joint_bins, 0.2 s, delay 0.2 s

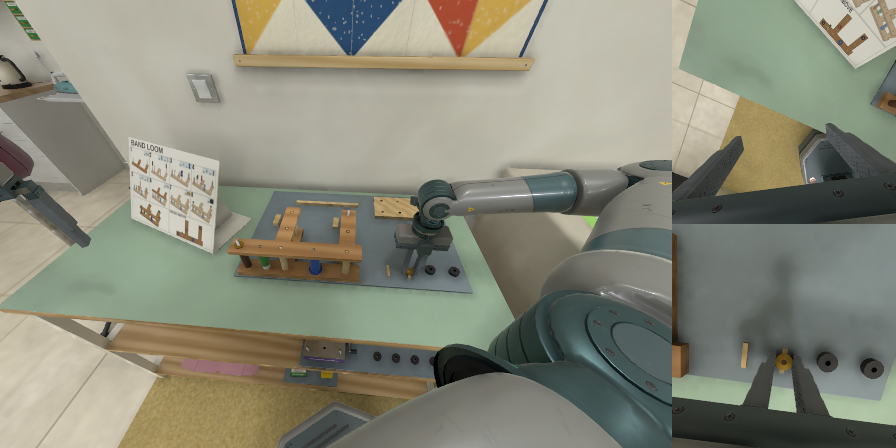R joints 89 84 -105 137 -102 79 -94, 367 -415 27, 0 0 -100, -54 -84 0, 25. L joints 108 48 -95 91 102 -98 43, 632 336 252, 0 0 -100, 0 -100 0, 128. Torso joints 652. Base. Head -28 43. Camera 125 -39 582, 64 -34 -69, -47 -88 0

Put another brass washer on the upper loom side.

132 128 133 129 135 134 127 0 128 128 128 128 128 128 128 255 128 128 128 128 128 128
